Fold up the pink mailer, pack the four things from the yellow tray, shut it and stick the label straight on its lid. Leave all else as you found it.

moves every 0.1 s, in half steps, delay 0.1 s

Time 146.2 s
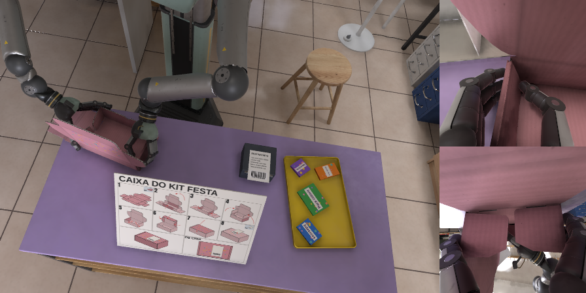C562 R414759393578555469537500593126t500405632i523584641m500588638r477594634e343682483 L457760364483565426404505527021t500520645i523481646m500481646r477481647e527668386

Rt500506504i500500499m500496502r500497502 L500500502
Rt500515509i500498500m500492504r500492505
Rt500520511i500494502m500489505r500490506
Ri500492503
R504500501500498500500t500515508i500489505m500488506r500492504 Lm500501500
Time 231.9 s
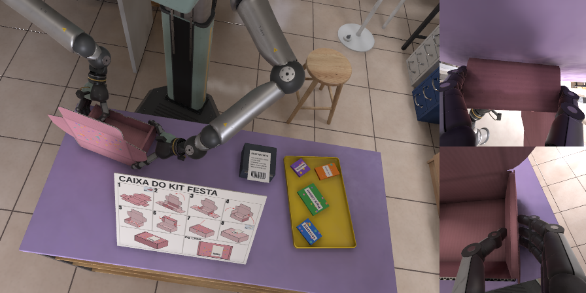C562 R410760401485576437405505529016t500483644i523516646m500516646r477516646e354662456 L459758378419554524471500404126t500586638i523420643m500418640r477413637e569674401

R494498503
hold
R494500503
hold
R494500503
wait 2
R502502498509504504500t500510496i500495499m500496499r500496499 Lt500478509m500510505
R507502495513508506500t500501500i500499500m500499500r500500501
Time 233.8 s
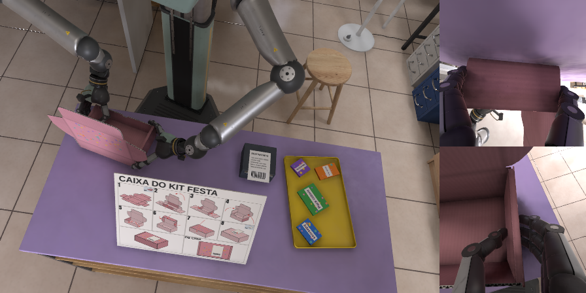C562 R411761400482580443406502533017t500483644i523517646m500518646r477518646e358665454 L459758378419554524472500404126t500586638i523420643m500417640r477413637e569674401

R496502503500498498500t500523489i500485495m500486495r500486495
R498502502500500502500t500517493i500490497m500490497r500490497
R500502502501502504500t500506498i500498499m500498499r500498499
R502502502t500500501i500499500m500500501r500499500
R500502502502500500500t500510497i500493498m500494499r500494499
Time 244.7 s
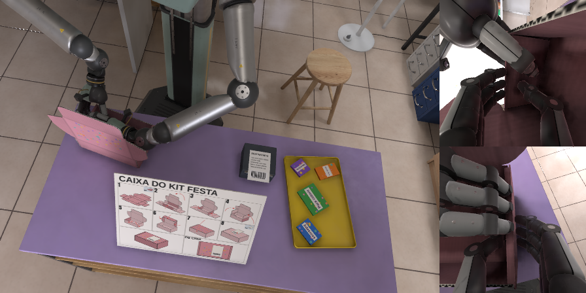C562 R409762401486580441405505530008t500487643i523512646m500512646r477512645e354663457 L411752392409526531525596491019t500518645i523481647m500481647r477481647e540696400

Rt500502499m500498499 Lr500514496
Ri500498499 Li500514495m500514495
Ri500497499 Li500515495m500514495
Rr500497500 L505526503m500514495
Rt500502499i500497499m500497499 Lm500514495r500514495
Rr500497499 Li500515495
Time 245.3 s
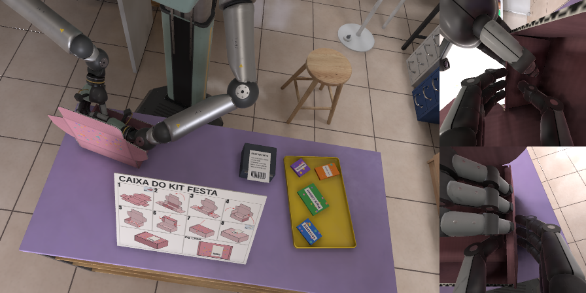C562 R410761401486580442405505530007t500487643i523512646m500512645r477513646e354663457 L411752392409526531524597490019t500518645i523482647m500482647r477482647e540696400

Rt500503499i500497499 Lm500514495
Rr500497499 L503522504
Rm500496499 L503516504i500515495m500515495
Ri500496498 L503512504i500515495
Rt500501500i500498499m500498500r500498499 L503506504
Rt500499500i500500499m500500499r500500499 L503502504499500494500m500512496
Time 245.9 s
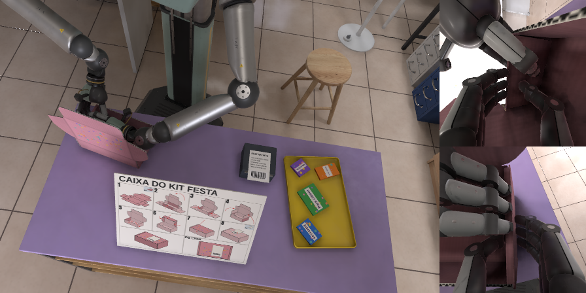C562 R409762401486580442405505530007t500487643i523511646m500512646r477512646e354663457 L411751392409527531526596491017t500520645i523486646m500486646r477486646e540696400

Rt500499499i500501499m500501499r500501499 L504498501498500492500
Rt500499499i500501499r500501499 L508492500497500486500t500497499i500509496m500509497r500508497
Ri500501500m500501500r500501499 L512490500495500483500t500496499i500507497m500506497r500506498
Rt500499500i500501501r500501500 L516486497495500483500t500499500i500502499m500502499r500501500
Rm500501500 L518484497495500483500i500494502m500495502r500494502
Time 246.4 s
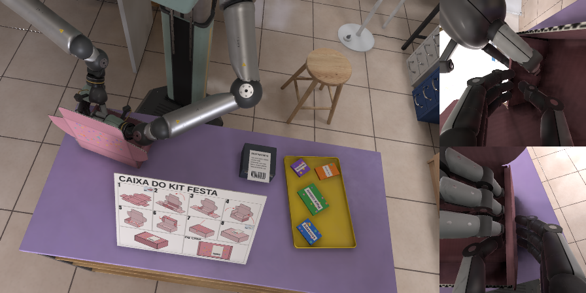C562 R410762400486580442405505530010t500486643i523513645m500513645r477514644e354663457 L413749391413539530537592488006t500518645i523495643m500494643r477494643e543690397

L512488498496500489500i500490503m500490503r500491503
Li500490503m500490503r500491503
Rt500498501i500503500m500502501r500501501 L500498502
Rt500497501m500503501r500502501
Rt500496502r500502502
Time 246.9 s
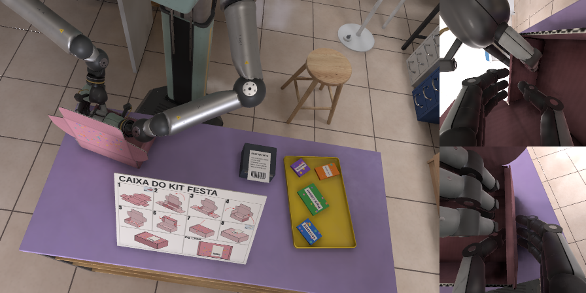C562 R410761400486580441405505530012t500485643i523515646m500515645r477515645e354663457 L415748391415544529541590486017t500518645i523484646m500484646r477484647e544688396

Ri500502501m500502501r500502501
R499500504
Rr500501500
hold
Rt500499500
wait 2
R502490502t500496500i500503500m500504500r500503500 L522488498t500503500i500496501m500496501r500496500
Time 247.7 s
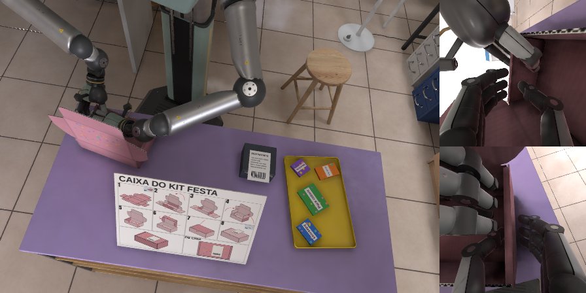C562 R409762401486580442405505530018t500481645i523517647m500517647r477517646e354663458 L415748391415544529541590486017t500519645i523484646m500484646r477484647e544688396

R502478502t500498500i500502500m500502500r500502500 L543478492t500506500i500493501m500493501r500493500
R503446504t500495500i500505500m500505500r500505500 L555474487497500496500m500494500
R503416506500502500500t500493500i500507500m500507500r500507500 L555476489497500493500i500496500
R496410509506512499500t500490500i500510500m500510500r500510500 L553480490492500481500
R485420515514524497500t500489500i500510500m500510500r500510500e524428469 L553486488486500472500
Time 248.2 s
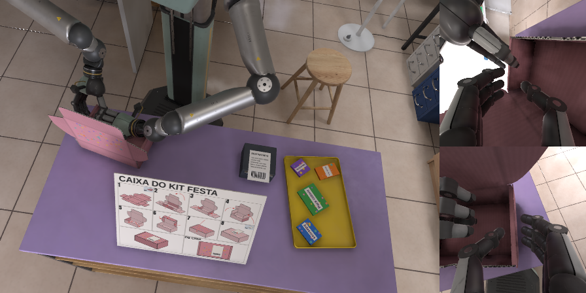C562 R410748401486580442405506531031t500475645i523524647m500524647r477523647e353658457 L427743388417548528545588484029t500524645i523477647m500477647r477477647e553683396

R470432522523542493500e536398466 L552488486484502469500
R458446526530556488500m500504500r500504500e536388477 L553490488485502466500
R452466524529562482500e516402501 L555490489485500466500
R449476520528564474500e498416523 L555488489483500465500
R448480516527564470500e484444532 L553484488483500465500
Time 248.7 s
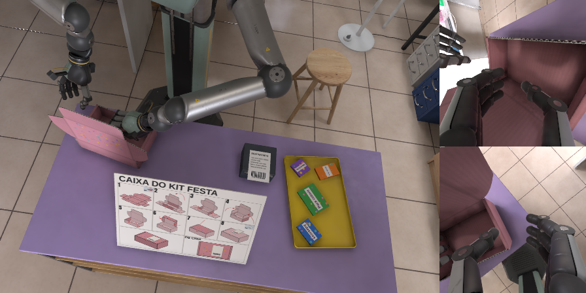C562 R398734407477594474434505575049t500466645i523532647m500532647r477532647e358630454 L443740383437576517571565472030t500524645i523477647m500477647r477477647e558668393

R447484519525564471500e468482537 L551490490485500464500e487456484
R446486517523562471500e461506538 L549496488483500467500e480460483
R446486517523562471500e459514541 L550500486483500465500
R444486517521562469500e458518545 L551506488483498465500
R444486517514560469500 L545508489484496469500
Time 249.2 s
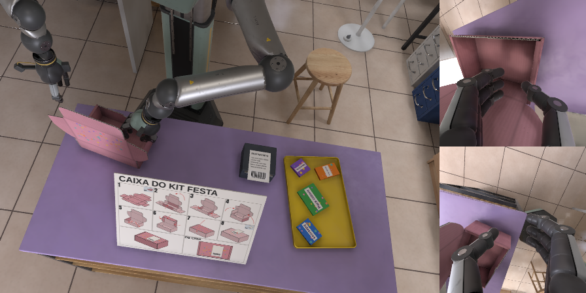C562 R386731412495600501482498598049t500466645i523532647m500532647r477532647e350628464 L457740379462592505586537465030t500524645i523477647m500477647r477477647e555659391

R440486516505562464500 L529504494488498480500
R438486514497562464500
R435484513495562464500 L501498504500500498500
R435484513495562464500
R435486513493562463500
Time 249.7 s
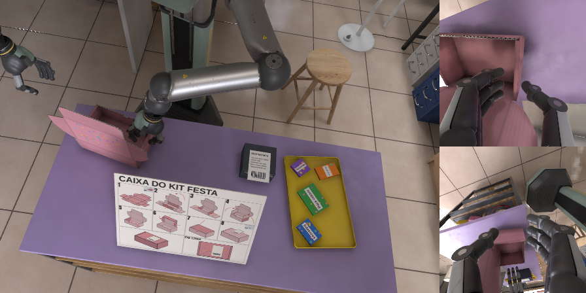C562 R368726415531595494543492590049t500466645i523532647m500532647r477532647e333638491 L462741378473596499590524464030t500524645i523477647m500477647r477477647e552656389

R442488513493558467500 L500500500
R465490509496536480500
R489494504
hold
hold
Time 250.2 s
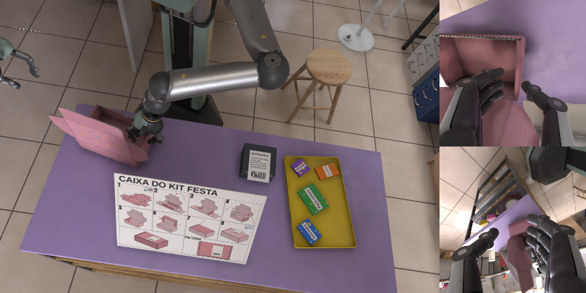C562 R360725417542588480565486575049t500466645i523532647m500532647r477532647e329643505 L461741378473596499590524464030t500524645i523477647m500477647r477477647e552657389

hold
hold
R505498503 L503498504
hold
hold
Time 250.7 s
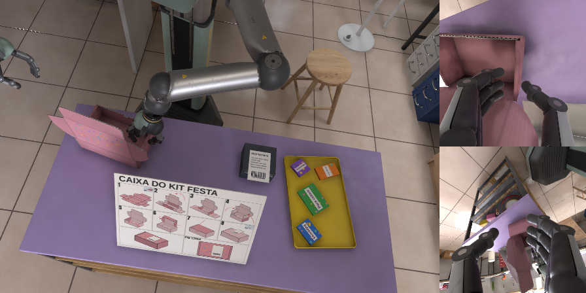C562 R361725417542589480565486575049t500466645i523532647m500532647r477532647e329643505 L462741378473596499590524464030t500524645i523477647m500477647r477477647e552657389

hold
L505518505499498494500t500499500i500501500m500501500r500501500
L508538509496496489500t500498500i500502500m500502500r500502500
L506548509493496483500i500501500m500501500r500501500
L501546506492496481500t500494498i500503499m500503499r500503499
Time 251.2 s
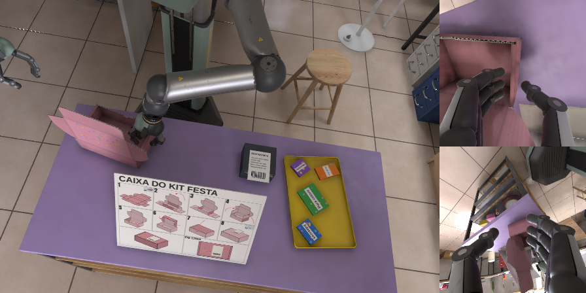C562 R361725417542589480565486575049t500466645i523532647m500532647r477532647e329643505 L463748379481598496593517466028t500523645i523478647m500478647r477478647e547659388

L498534502494498481500t500497500i500503500m500503500r500503500
L500520502495498485500t500495500i500505500m500505500r500505500
L500510502r500504500
L502506502t500496500i500505500m500504500r500505500
Lt500495500i500505500m500505500r500505500
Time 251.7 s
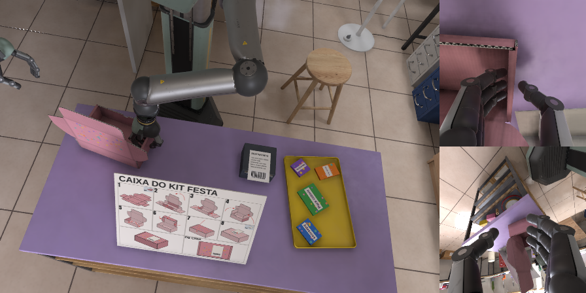C562 R361725417542589481565486575049t500466645i523532647m500532647r477532647e329643505 L462754379491599492594505467018t500518645i523483647m500483646r477483646e538661386

Li500505500r500505500
L502498502t500496500i500505500m500505500r500505500
L504498501t500495500i500505500m500505500r500505500
L517498503i500505500m500505500r500505500
L535498501t500499500i500501500m500501500r500501500
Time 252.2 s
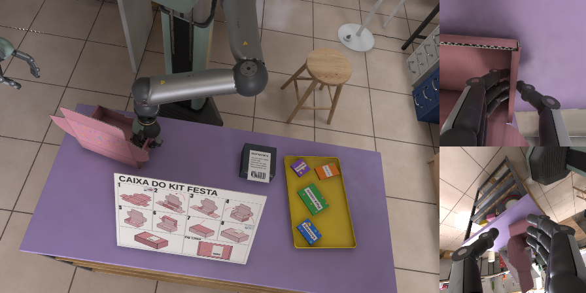C562 R361725417542589480565486575049t500466645i523532647m500532647r477532647e329643505 L464754379491599492594506467007t500513645i523489647m500489647r477489647e540661387

L553500502t500495497i500503498m500502498r500503498
L567500501t500490495i500505497m500504497r500505497
L576500503t500487494i500507497m500506497r500507497e563490518
L574498502
L572498502
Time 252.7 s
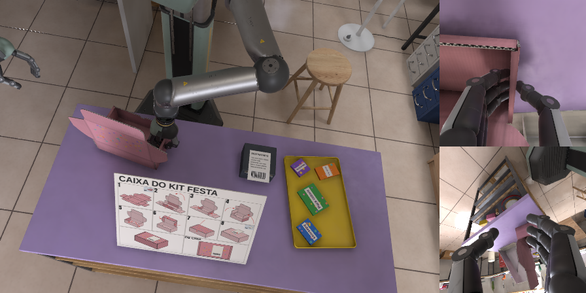C562 R361725417542589480565486575049t500466645i523532647m500532647r477532647e329643505 L481754379491599492594506467005t500512644i523489646m500489646r477490646e556659391

L572498502
L572498502
L574498502
L572500502
L572500502
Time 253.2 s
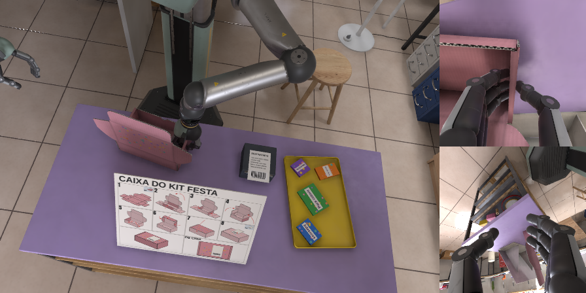C562 R361725417542589480565486575049t500466645i523532647m500532647r477532647e329643505 L498754379491599492594506467005t500512644i523489646m500489646r477490646e571658398

L570498503
L572498502
L572498502
L574500502
L574500502500502500500
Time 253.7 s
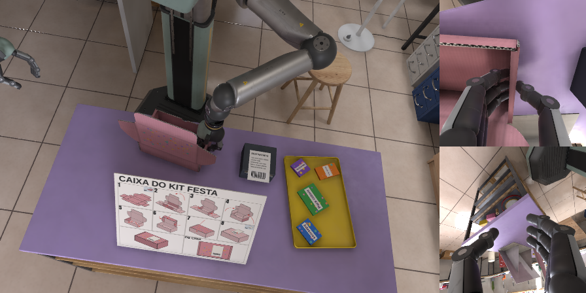C562 R361725417542589480565486575049t500466645i523532647m500532647r477532647e330643505 L520754379491599492594506467005t500512644i523489646m500489646r477490646e589656413

L568498503
L558498503
L541498502t500491496i500505498m500504499r500505498
L521498502t500497499i500502500m500501500r500502500
L506498501t500501500i500499500m500499500r500499500
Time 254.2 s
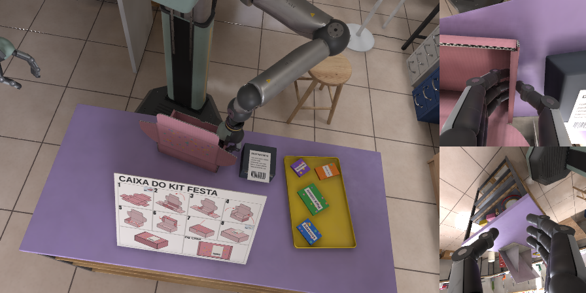C562 R361725417542589480565486575049t500466645i523532647m500532647r477532647e330643504 L532754379491599492594506466005t500512644i523489647m500489646r477490646e595654422

hold
Lt500501500i500499500r500499500
Lt500501500i500499500m500499500r500499500
Lt500503500i500497500m500497500r500497500
Lt500507500i500493500m500493500r500493500
Lt500508500i500492500m500492500r500492500
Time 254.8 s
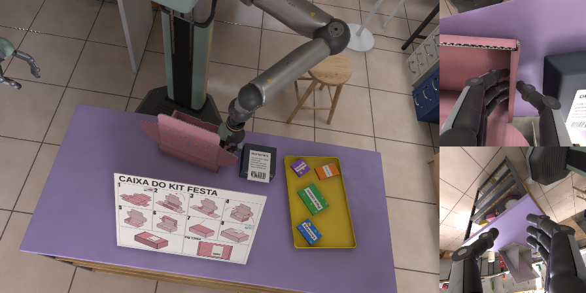C562 R361725417542589481565486575049t500466645i523532647m500532647r477532647e330643504 L533754379491599492594506466012t500515645i523486647m500486646r477487647e596654422

hold
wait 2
Lr500499500
hold
L500496502t500502500i500499500m500498500r500498500
L500490502i500498500r500498500
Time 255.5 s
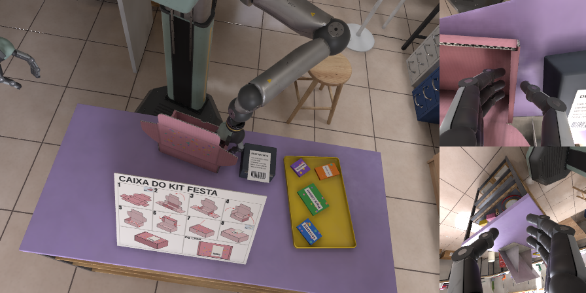C562 R361725417542589480565486575049t500466645i523532647m500532647r477532647e330643504 L533754379491599492594506466027t500523645i523479647m500479646r477479647e596654422

L500482502i500499500
L500462502t500504500i500496500m500496500r500496500
L504442501502498502500t500507500i500493500m500493500r500493500
L513440502506488499500t500510500i500490500m500490500r500490500
L522450500509476492500t500512500i500489500m500489500r500489500
